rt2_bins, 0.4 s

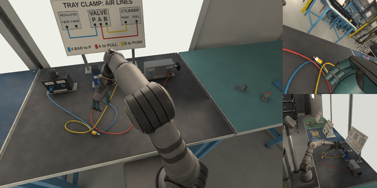R 392 235 72, 0 3 -100, -64 77 2, 29, tips 13 19 104, 17 61 105, 3 61 105. Base. Head -12 49. Camera 16 143 556, 64 -14 -75, -21 -98 0

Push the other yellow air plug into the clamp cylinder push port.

0 86 162 123 124 129 176 162 128 128 128 128 128 128 128 128 128 128 128 128 128 128
